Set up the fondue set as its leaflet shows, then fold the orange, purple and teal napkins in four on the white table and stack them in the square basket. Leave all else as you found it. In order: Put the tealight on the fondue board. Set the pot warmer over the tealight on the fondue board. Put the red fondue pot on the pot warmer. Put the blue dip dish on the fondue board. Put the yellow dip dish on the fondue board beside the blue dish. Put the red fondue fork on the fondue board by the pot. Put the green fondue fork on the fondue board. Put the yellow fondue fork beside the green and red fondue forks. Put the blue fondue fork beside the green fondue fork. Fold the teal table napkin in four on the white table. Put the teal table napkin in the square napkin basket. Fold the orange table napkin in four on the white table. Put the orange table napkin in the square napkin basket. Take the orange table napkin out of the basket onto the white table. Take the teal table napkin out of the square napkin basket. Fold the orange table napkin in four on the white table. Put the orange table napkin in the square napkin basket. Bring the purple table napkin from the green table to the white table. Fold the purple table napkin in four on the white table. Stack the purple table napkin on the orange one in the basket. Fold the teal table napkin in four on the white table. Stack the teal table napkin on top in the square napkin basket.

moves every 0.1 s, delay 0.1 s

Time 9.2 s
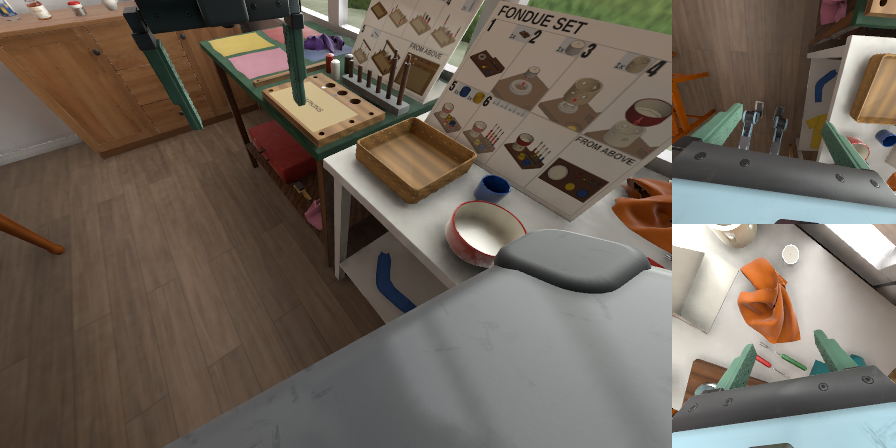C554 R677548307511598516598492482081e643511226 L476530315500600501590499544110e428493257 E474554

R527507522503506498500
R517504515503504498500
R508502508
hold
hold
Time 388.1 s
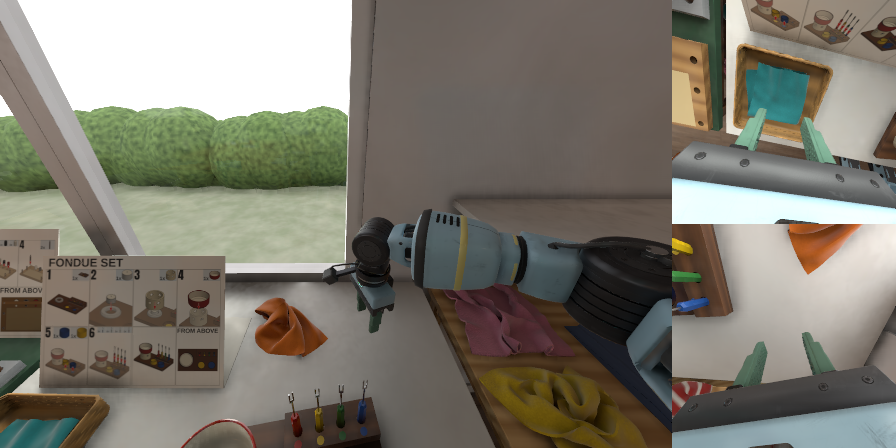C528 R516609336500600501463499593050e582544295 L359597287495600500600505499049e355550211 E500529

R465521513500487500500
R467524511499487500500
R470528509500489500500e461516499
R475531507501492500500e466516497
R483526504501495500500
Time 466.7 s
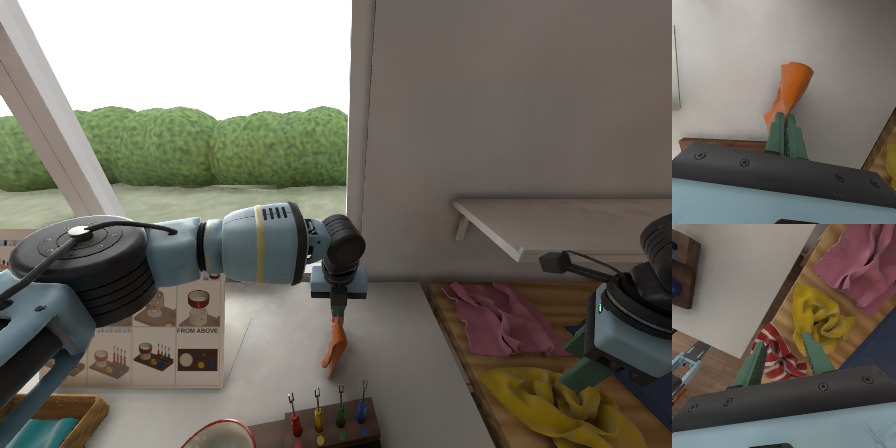C528 R587582294500600510570493571050e644540238 L501602337499599512600501499003e435538296 E500529

L491476495e490484497
L491477494499500499500
L492477494
L492477494
L492478493499500500500
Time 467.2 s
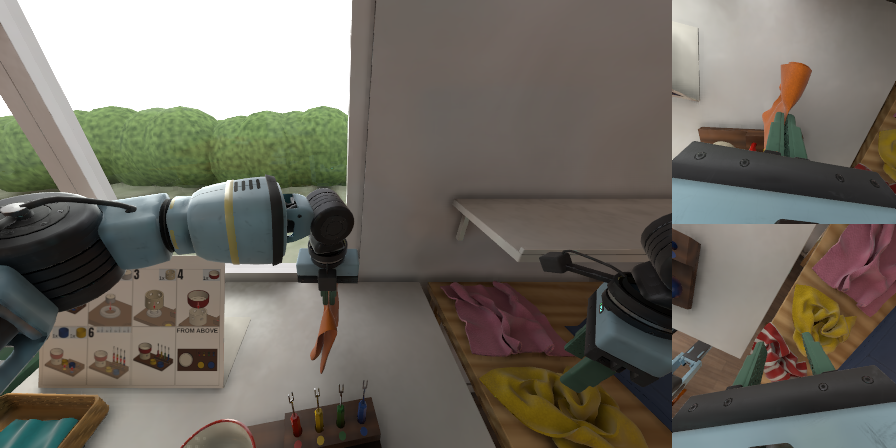C528 R587582294500600510570493571050e644540238 L497589334500599511600500499003e428530295 E500529

L494482495
L496489496
L499495498
L500498500
hold
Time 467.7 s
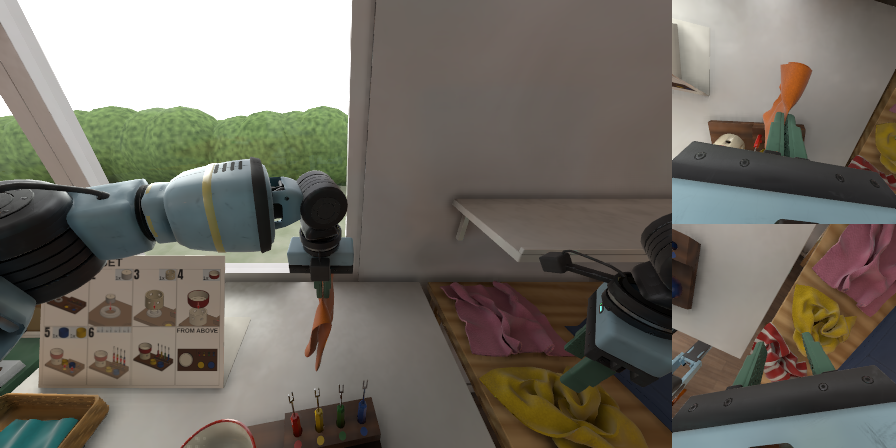C528 R587582294500600510570493571050e644540238 L494582332500599510600500499003e425527293 E500529

hold
hold
hold
hold
hold
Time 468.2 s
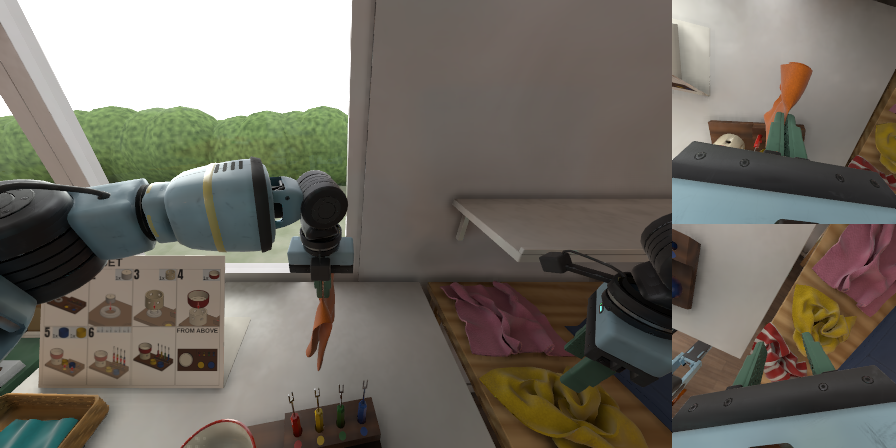C528 R587582294500600510570493571050e644540238 L494582332500599510600500499003e425527293 E500529

hold
hold
hold
hold
hold
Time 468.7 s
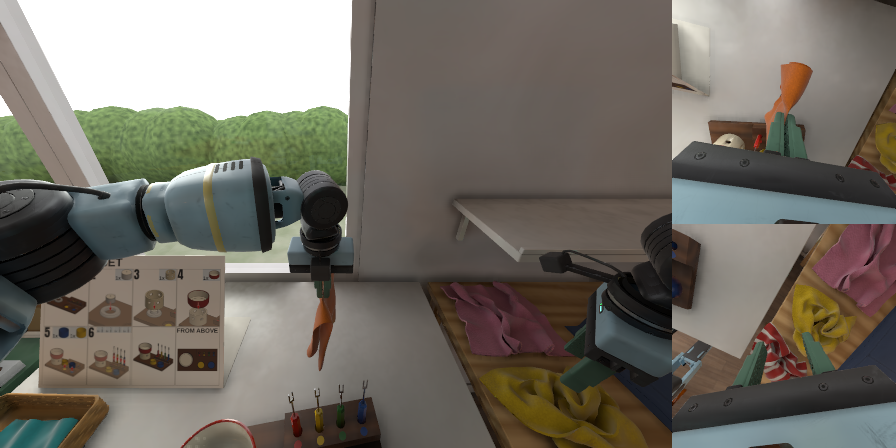C528 R587582294500600510570493571050e644540238 L494582332500599510600500499003e425527293 E500529

hold
hold
hold
hold
hold
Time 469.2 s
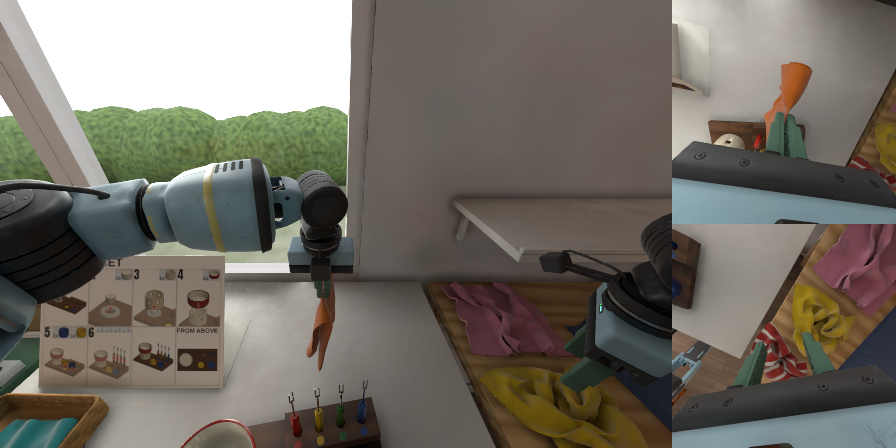C528 R587582294500600510570493571050e644540238 L494582332500599510600500499003e425527293 E500529

L494494497
L488488495
L483483493e483489494
L479482491e479488491
L476481490e476489490
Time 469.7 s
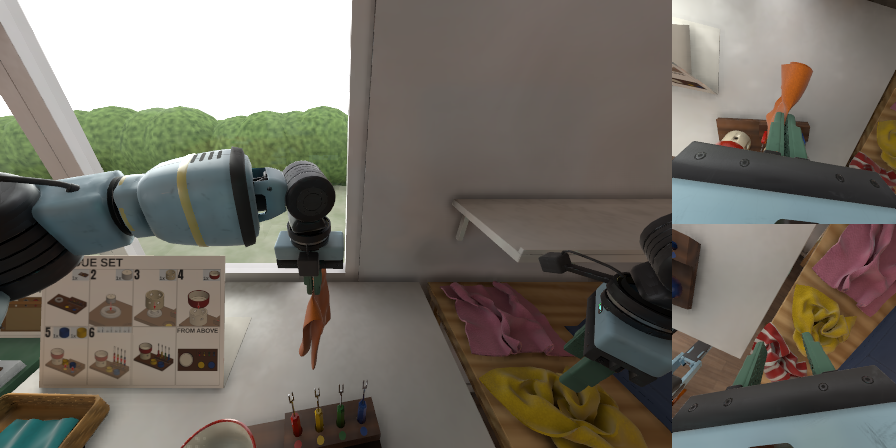C528 R587582295500599510570493571050e644540238 L489577330500599511600500499003e420525292 E500529

L474484489e475493490
L474485489e476492489
L472490488
L470492488
L470494489
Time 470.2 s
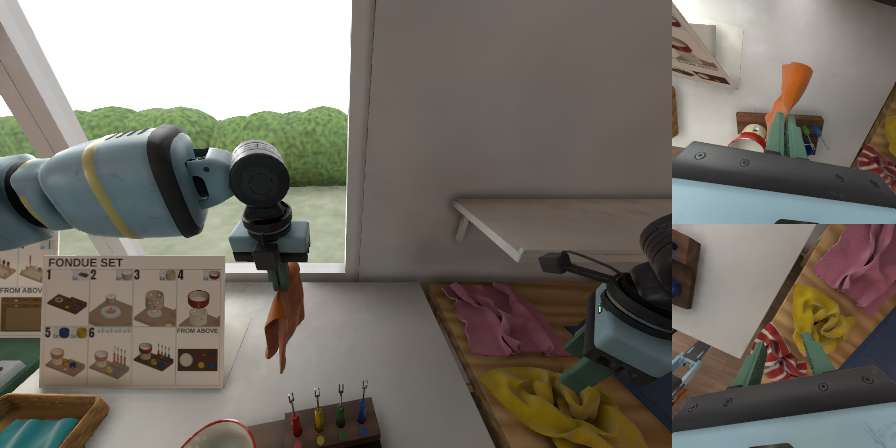C528 R587582294500600510570493571050e644540238 L474570324500599511600500499003e406520286 E500529

L471496490
L470496490
L470496490
L469496490e474500481
L469497490
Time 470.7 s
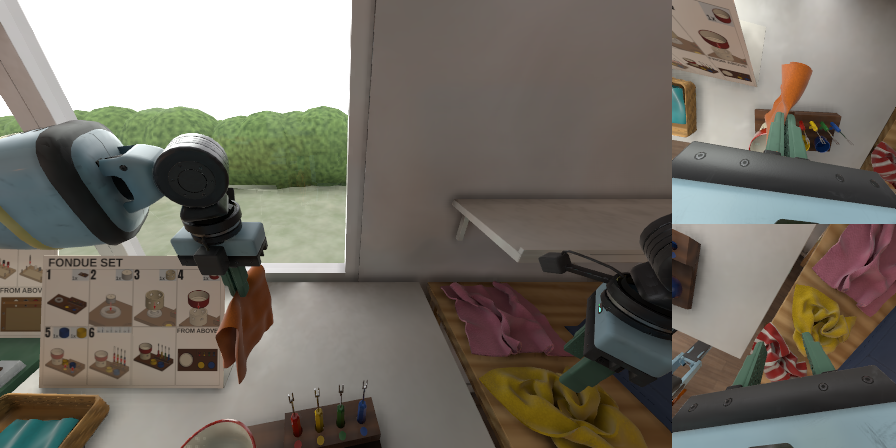C528 R587582294500600510570493571050e644540238 L458567318500599511600500499003e392521278 E500529

L469498490
L470498491
L471499492
L477499493
L484500495
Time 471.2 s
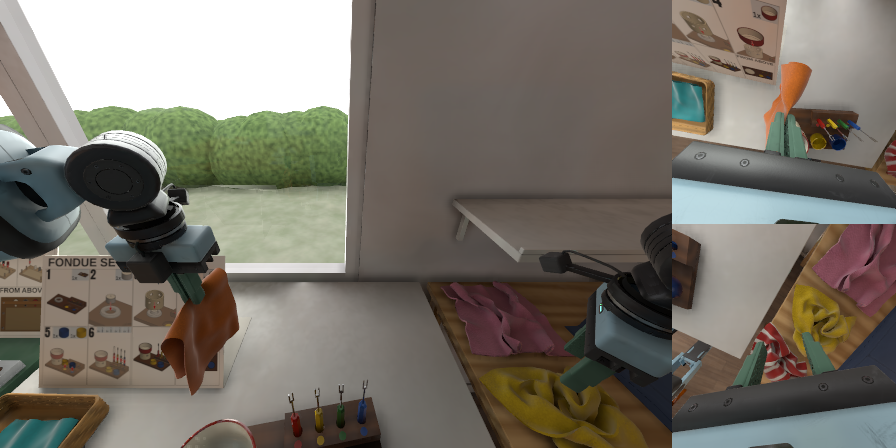C528 R587582294500600510570493571050e644540238 L444566313500599511600500499003e379523267 E500529

L493500498
L498500500
hold
hold
hold
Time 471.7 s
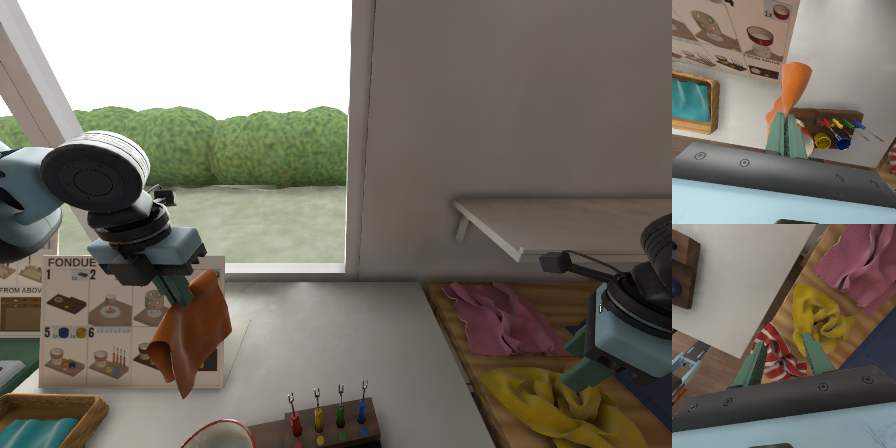C528 R587582294500600510570493571050e644540238 L439566312500599510600500499003e376525265 E500529

hold
hold
hold
hold
hold
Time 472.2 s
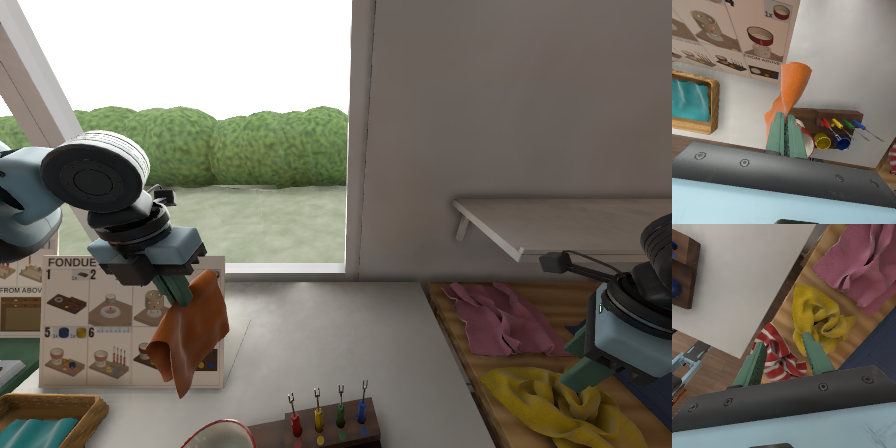C528 R587582294500600510570493571050e644540238 L439566312500599510600500499003e376525265 E500529

hold
hold
hold
hold
hold
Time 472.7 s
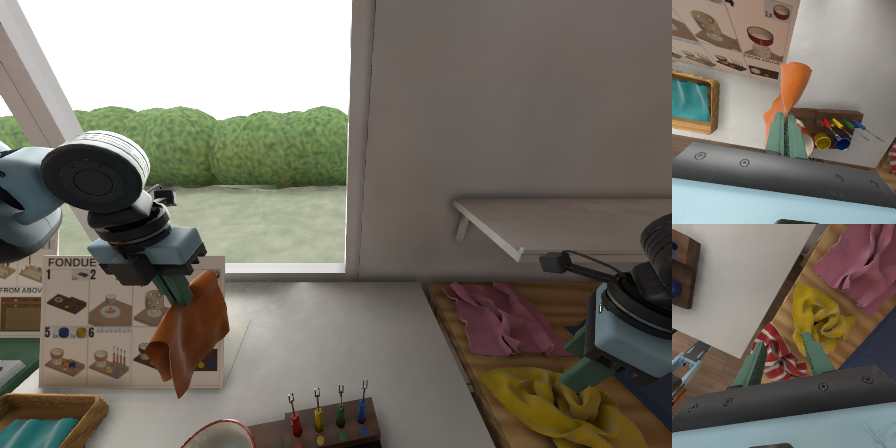C528 R587582294500600510570493571050e644540238 L439566312500599510600500499003e376525265 E500529

hold
hold
hold
hold
hold
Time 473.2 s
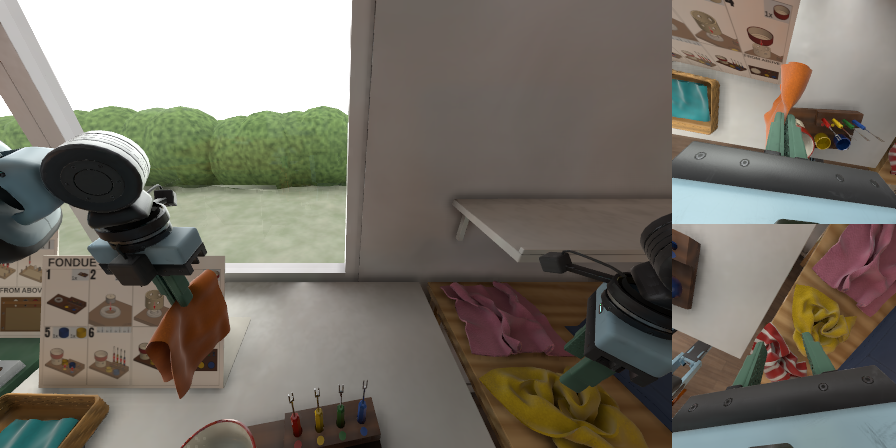C528 R587582294500600510570493571050e644540238 L439566312500599510600500499003e376525265 E500529

hold
hold
hold
hold
hold
hold
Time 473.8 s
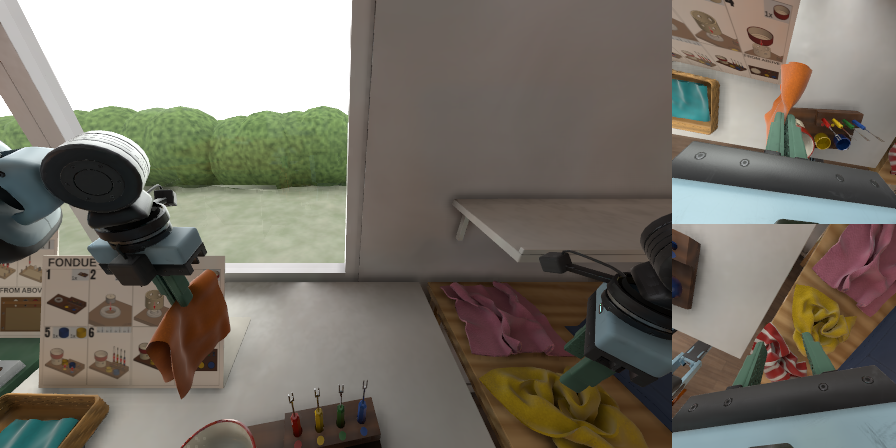C528 R587582294500600510570493571050e644540238 L439566312500599510600500499003e376525265 E500529

hold
L491500496499500500500
L481501492
L473501489499500500500e483505479
L467502487499500500500e481506474
L465503486498500500500
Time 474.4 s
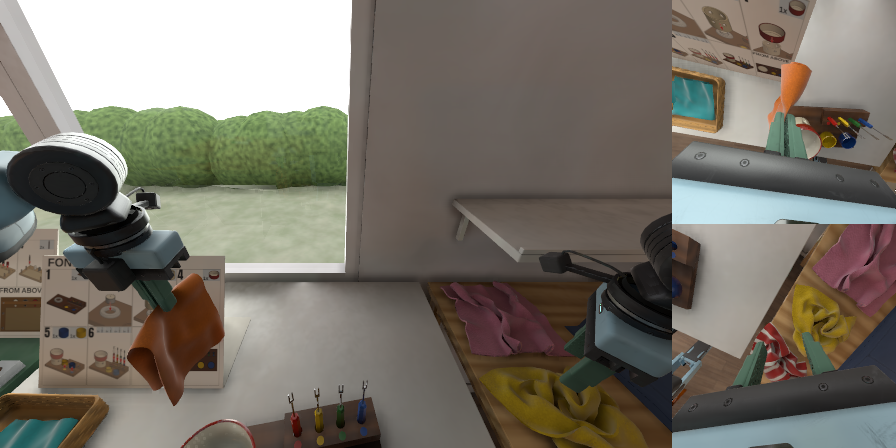C528 R587582294500600510570493571050e644540238 L432567309500600509600500499003e371526259 E500529

L465503486
L464503487
L464504487498500501500
L465504487
L465504487
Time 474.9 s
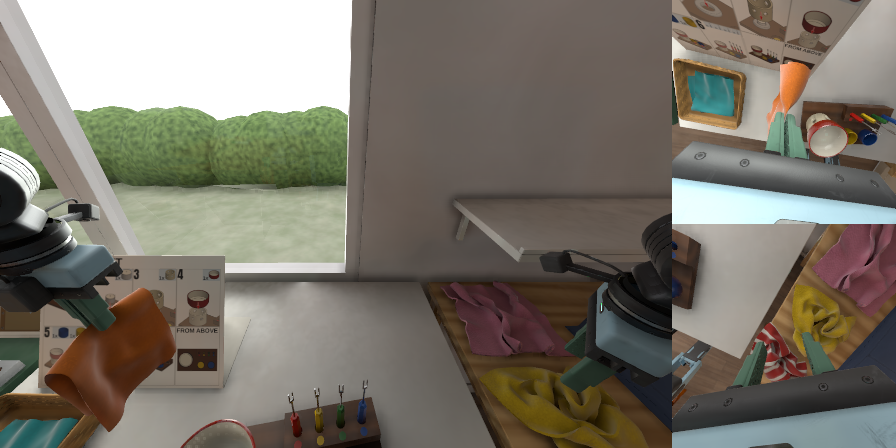C528 R587582294500600510570493571050e644539238 L413568302500600507600500499003e362533244 E500529

L464504487499499501500
L464504487498499501500
L464505487498500502500
L464506488499500503500
L464506487499500503500
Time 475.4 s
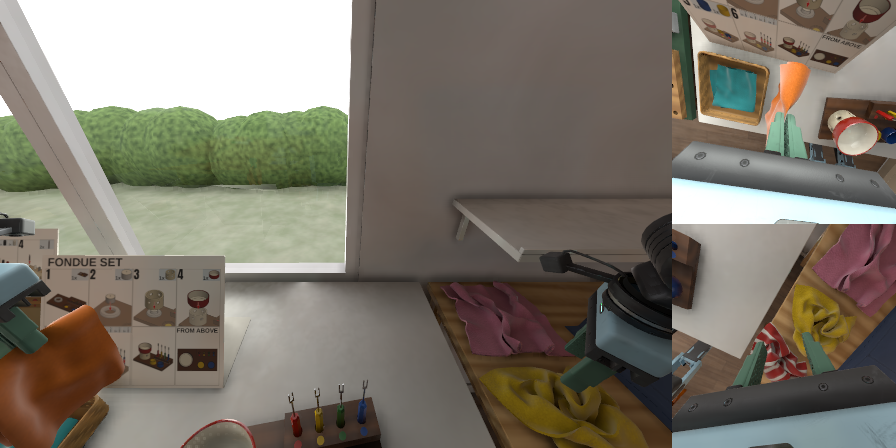C528 R587582294500600510570493571050e644540238 L396570295499600505600501500003e357540230 E500529

L464507487499500503500
L464508488499500504500
L464508489499500504500
L464508488499500503500
L464508488499500503500
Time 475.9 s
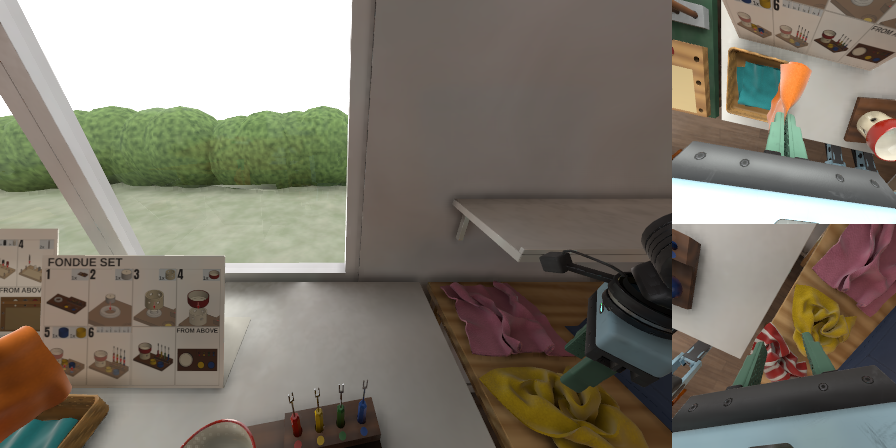C528 R587582294500600510570493571050e644540238 L374575288493600503600507500003e355546218 E500529

L464508489499500504500
L464508489499500504500
Re501500500 L464508490499500503500e501509487
L463508491499500503500e502508489
L463508492499500503500e501506491
